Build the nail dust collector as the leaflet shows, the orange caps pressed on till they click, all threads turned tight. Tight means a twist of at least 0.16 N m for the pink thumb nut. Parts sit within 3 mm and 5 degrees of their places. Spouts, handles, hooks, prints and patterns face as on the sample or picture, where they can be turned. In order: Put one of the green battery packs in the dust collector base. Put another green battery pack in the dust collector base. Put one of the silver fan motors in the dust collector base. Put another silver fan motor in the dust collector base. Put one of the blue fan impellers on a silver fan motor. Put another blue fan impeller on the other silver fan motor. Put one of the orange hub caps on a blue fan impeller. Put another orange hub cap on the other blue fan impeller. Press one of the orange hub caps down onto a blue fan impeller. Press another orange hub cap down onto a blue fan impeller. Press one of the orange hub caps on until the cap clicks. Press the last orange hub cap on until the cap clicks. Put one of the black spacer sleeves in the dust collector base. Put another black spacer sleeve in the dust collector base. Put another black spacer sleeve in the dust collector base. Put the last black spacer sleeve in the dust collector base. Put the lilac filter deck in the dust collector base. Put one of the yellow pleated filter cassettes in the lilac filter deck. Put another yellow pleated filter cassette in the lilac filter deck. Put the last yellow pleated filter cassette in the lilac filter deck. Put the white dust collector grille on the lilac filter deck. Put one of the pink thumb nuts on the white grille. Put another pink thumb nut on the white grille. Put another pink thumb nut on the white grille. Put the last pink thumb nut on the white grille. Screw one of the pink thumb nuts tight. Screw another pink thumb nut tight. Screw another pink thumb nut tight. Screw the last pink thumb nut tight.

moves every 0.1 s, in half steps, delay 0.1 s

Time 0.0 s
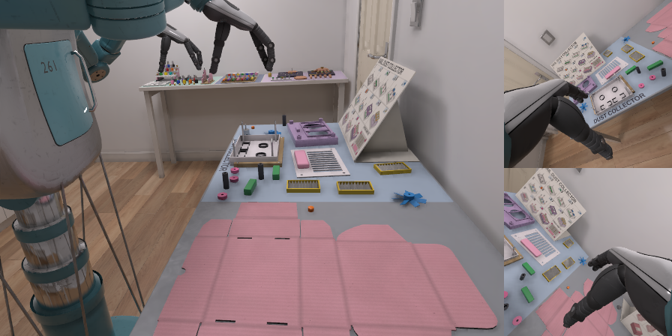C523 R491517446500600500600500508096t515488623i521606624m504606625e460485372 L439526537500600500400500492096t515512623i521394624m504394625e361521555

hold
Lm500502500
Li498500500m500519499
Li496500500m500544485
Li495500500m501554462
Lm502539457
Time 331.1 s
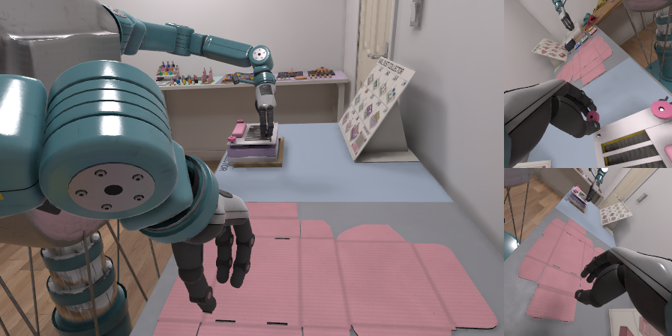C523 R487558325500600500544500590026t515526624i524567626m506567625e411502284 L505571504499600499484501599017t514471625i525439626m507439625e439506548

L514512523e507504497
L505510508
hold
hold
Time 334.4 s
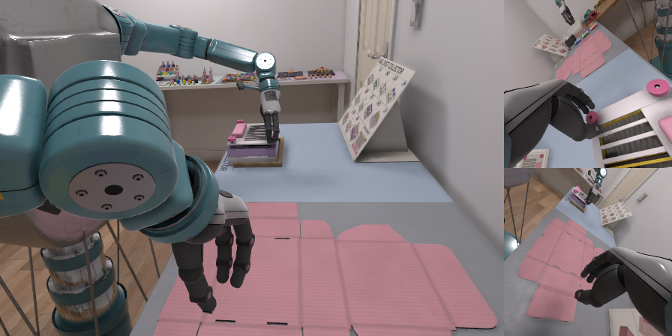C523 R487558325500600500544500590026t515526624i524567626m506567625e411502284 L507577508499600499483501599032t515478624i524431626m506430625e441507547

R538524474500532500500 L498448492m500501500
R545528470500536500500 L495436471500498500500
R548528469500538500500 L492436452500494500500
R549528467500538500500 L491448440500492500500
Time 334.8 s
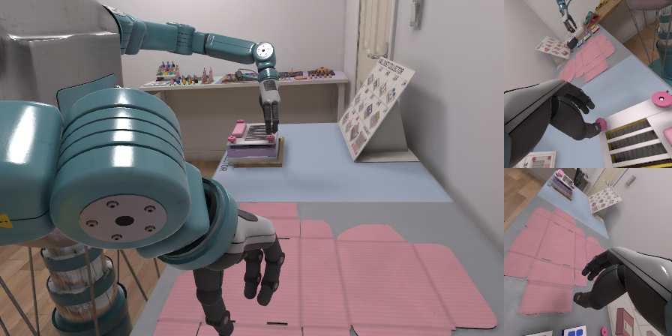C523 R494562320500600500561500579037t515521624i524573626m506573625e413503284 L507568506500600499483501598030t515476624i524431626m506431626e440504548

R548528466498538499500 L490462441500492500500
R546528468498538499500 L491474454500494500500
R548526469498540499500 L495484471
R548526469498538499500
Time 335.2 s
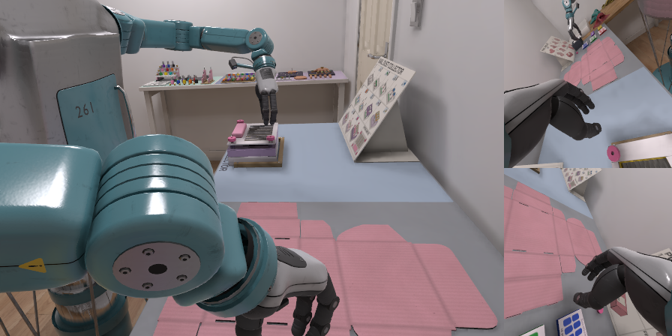C523 R504568313499600500580500559038t515521624i524573626m506573625e418506285 L505559494500600500477500597030t515476624i524431626m506431626e439502548

R548528469501538498500
R546528468501538498500 L500500500
R546528468498538499500e532506513
R549526467498538499500
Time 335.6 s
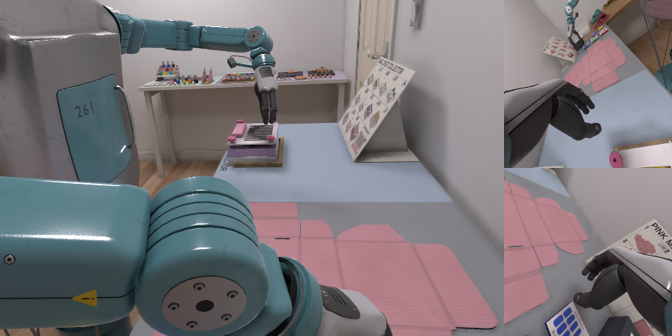C523 R514574307500600501594500534038t515521624i524573626m506573625e424509288 L505558493500600500477500597030t515476624i524431626m506431626e439502548

R549526467498538499500
R548528469500538500500
R546528468500540500500
R546526468498540499500
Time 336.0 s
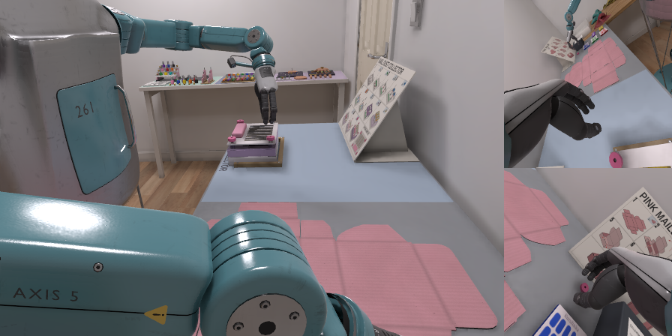C523 R525580300500600501600500507038t515521624i524573626m506573625e432511292 L505558493500600499477500597030t515476624i524431626m506431626e439502548

R542528472498534499500
R529532480498522499500
R515528491498512499500
R505516496
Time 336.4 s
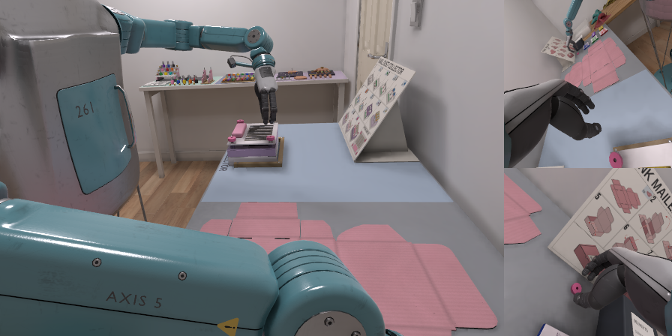C523 R533586294500600500599500483038t515521624i524573626m506573625e440515298 L505558493500600499477500597030t515476624i524431626m506431626e439502548

hold
hold
hold
hold
R502516497
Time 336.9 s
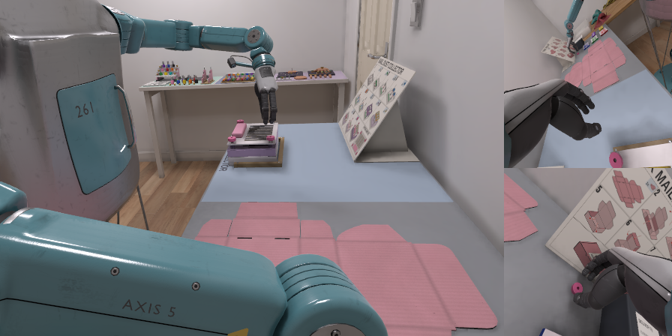C523 R534588294500600500598500481038t515521624i524573626m506573625e441517299 L505558493500600499477501597030t515476624i524431626m506431626e439502548

R503534492
R502540494
R502532497t500503500i500496500m500498500
R500518500t500505500i500494500m500495500
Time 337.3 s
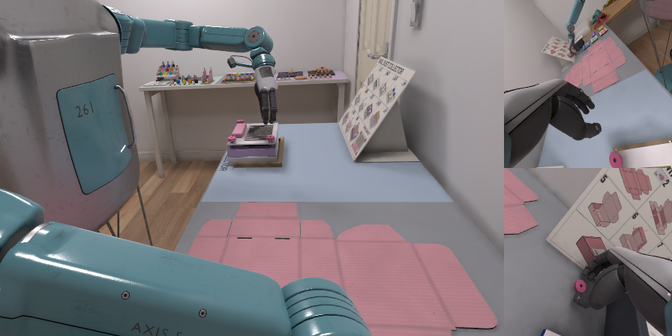C523 R534594293500600500598500482038t515521624i524573626m506573625e443519301 L505558493500600499477500597030t515476624i524431626m506431626e439502548

R500508500t500505500i500494500
Rt500504500i500494500m500495500
Rt500504500i500494500m500495500
Rt500504500i500493500m500495500
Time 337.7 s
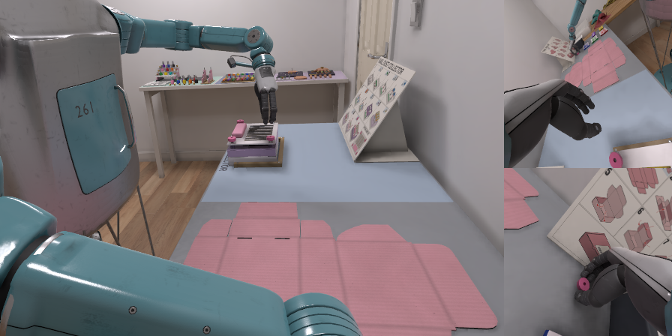C523 R534596293501600500598499481027t516526624i524567626m506568625e443521302 L505558493500600499477501597030t515476624i524431626m506431626e439502548

Rt500504500i500493499m500495500
Rt500499500i499498499m500495500
Rm500495500
Rt500503499i499497499m500500499
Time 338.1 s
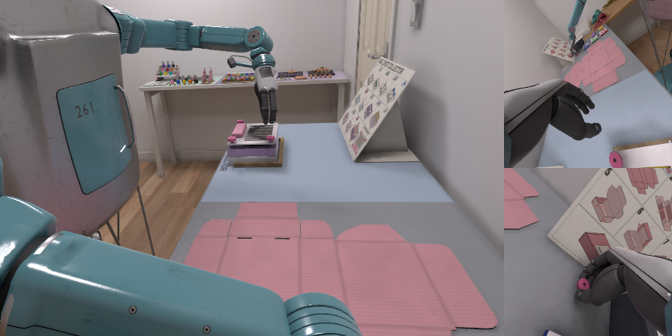C523 R534596293501600500598499482020t515527625i525562626m506562625e443521302 L505558493500600499477501597030t515476624i524431626m506431626e439502548

R500486500t500509498i499495499m500499499
R500460500t501513497i499493498m500498498
R498440515500496500500t501510498i499494499m500497499e487464475
R494436543500494500500
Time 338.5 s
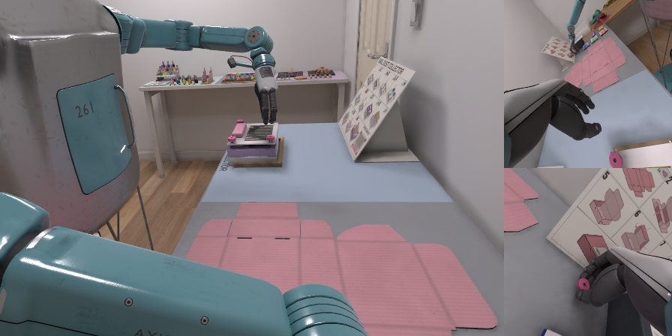C523 R534593293500600500598500481018t515528624i524562626m506562625e442519301 L505558492500600499477501597030t515476624i524431626m506431626e439502548

R489448573502492501500
R486468597502492501500i499493498
R484484608500492500500t501511498m500496499
R482490610500494500500t501512497i499492497m500496498
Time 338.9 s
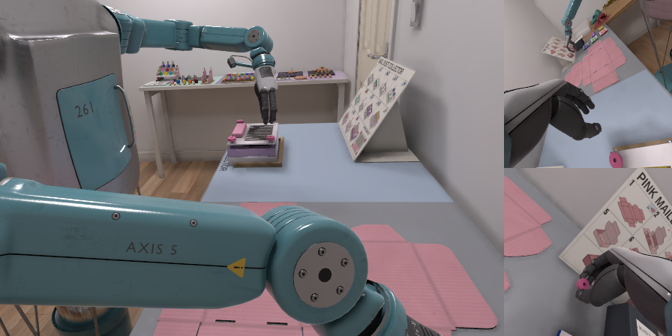C523 R532582307500600500599500487018t515528624i524562626m506561625e439513296 L505558493500600499477501597030t515476624i524431626m506431626e439502548

R482490610502494501500
R481490611502492501500e518502513
R481490611500492500500e524502518
R482490610500492500500t502512497e528506523
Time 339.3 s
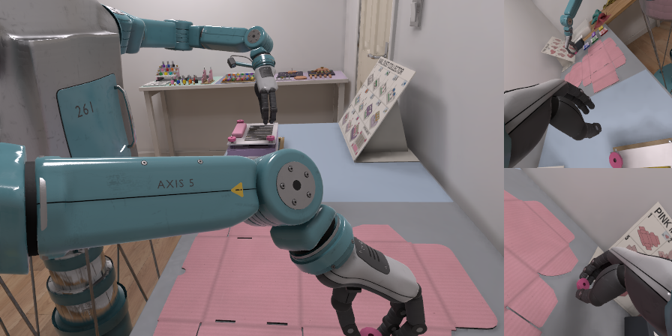C523 R528580330500600500600500492018t515528624i524561626m507561625e441514298 L505558493500600499477501597030t515476624i524431626m506431626e439502548

R482492610502492501500e532510528
R484490611502492501500e535510534
R481490611500492500500t502511497e539512539
R481488611500492500500t502509498i499494499m500498500e542512546
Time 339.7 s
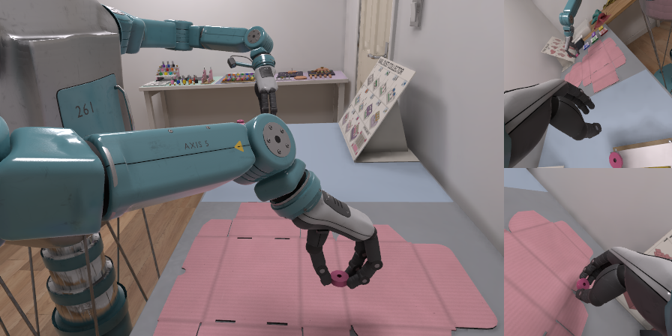C523 R524578353500600500600500497018t515529624i524561626m507561625e447516304 L505558492500600499477500597030t515476624i524431626m506431626e439502548

R482490610500492500500e543512551
R484488611500492500500t501510498i498493498m499497499e542510557
R482490610500492500500t501509498i498493498e543510563
R482490610500492500500e541510566
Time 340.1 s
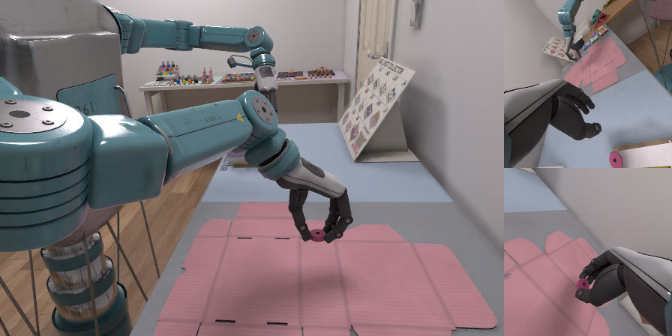C523 R521575377500600500600500503018t515529624i525562626m506562625e456518314 L505558493500600499477500597030t515476624i524431626m506431626e439502548

R482490610502492501500e539508572
R482488610502492501500e536506577
R481490611500492500500e533504582
R482490610500492500500
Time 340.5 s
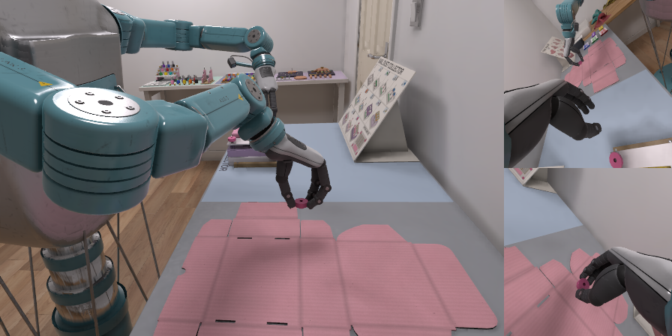C523 R517573400500600500600500509018t515528625i524562626m506561625e465520329 L505558493500600500477500597030t515476624i524431626m506431626e439502548

R482490607500492500500
R482490602500492500500
R486492589500492500500
R490492565e507494556
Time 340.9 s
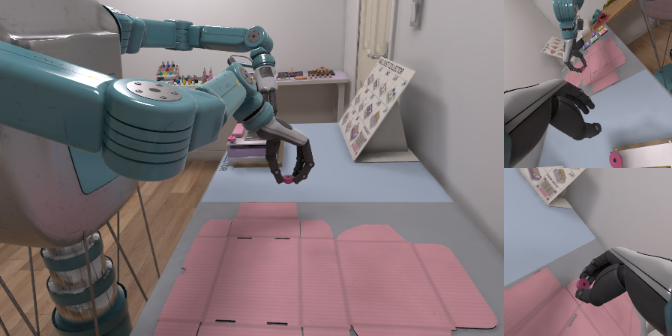C523 R513571423500600500599500514018t515528625i524562626m506561625e470521348 L505558493500600500477500597030t515476624i524431626m506431626e439502548

R494496539501498498500e505492534
R498498515e501496513
hold
hold
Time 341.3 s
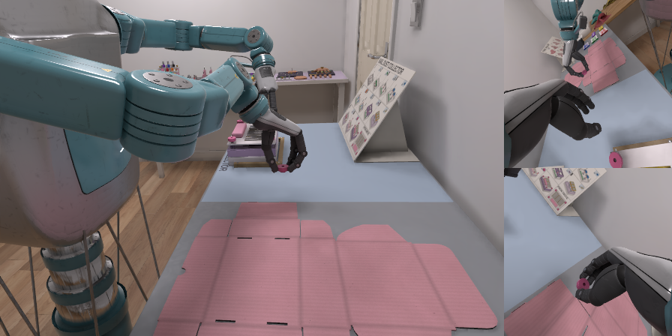C523 R512570433500600500599500517018t515528625i524562626m506561625e471520356 L505558493500600499477500597030t515476624i524431626m506431626e439502548

R500500500
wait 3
R499500502
hold
R500500500
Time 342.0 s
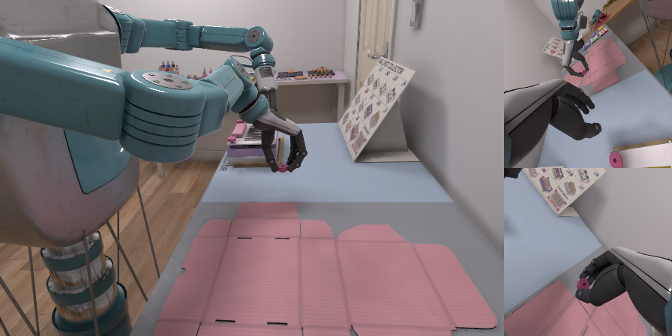C523 R511570433500600500599500517018t515528625i524562626m506561625e471520356 L505558493500600499477501597030t515476624i524431626m506431626e439502548

hold
hold
B500502500
B499508500
Rt500509498m500498500 B498516500
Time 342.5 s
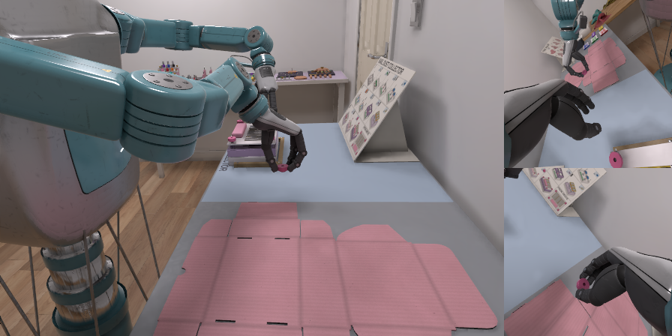C523 R511570433500600500599500517018t515528625i524562626m506561625e471520357 L505558493500600500477500597030t515476624i524431626m506431626e439502548

B497525500
B497533500
B496540500
B495546500
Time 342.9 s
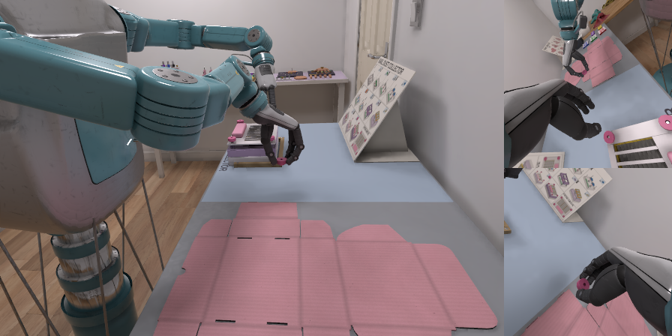C523 R512570445500600500599500517018t514528624i524561626m506562626e471520367 L505558505500600500477500597030t515476624i524431626m506431626e439502559

B494552500
B494557500
B494561500
B493564501
